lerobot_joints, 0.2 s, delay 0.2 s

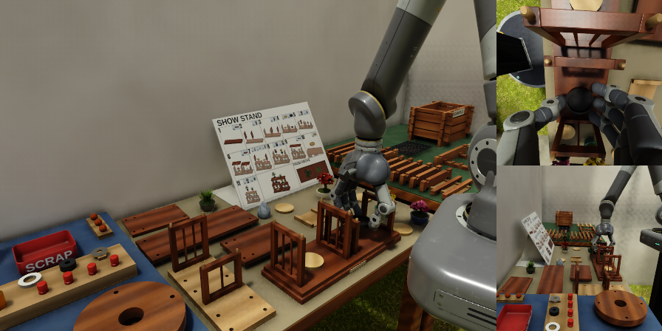R joints 42 17 12 140 -15 28 -17, 355 -171 81, 0 0 -100, 97 -22 0, 48, tips 0 -36 176, 30 30 178, 0 36 179, -30 31 178. Torso joints 715. Base. Camera 61 625 524, 60 -72 -35, -78 -63 -3
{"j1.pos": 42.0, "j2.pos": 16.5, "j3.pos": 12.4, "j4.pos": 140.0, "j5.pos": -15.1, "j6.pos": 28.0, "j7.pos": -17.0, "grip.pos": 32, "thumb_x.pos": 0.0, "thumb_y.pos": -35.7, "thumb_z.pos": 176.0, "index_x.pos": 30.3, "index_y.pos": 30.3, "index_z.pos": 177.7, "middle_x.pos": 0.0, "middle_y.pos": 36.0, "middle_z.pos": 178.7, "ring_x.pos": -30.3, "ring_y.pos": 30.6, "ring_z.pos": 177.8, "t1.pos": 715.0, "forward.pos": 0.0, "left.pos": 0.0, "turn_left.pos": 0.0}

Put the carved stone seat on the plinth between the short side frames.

{"j1.pos": 41.6, "j2.pos": 17.4, "j3.pos": 12.0, "j4.pos": 139.9, "j5.pos": -15.5, "j6.pos": 27.0, "j7.pos": -16.3, "grip.pos": 22, "thumb_x.pos": 0.0, "thumb_y.pos": -31.0, "thumb_z.pos": 175.3, "index_x.pos": 30.3, "index_y.pos": 29.8, "index_z.pos": 177.7, "middle_x.pos": 0.0, "middle_y.pos": 29.8, "middle_z.pos": 177.7, "ring_x.pos": -30.3, "ring_y.pos": 31.2, "ring_z.pos": 177.9, "t1.pos": 715.0, "forward.pos": 0.0, "left.pos": 0.0, "turn_left.pos": 0.0}
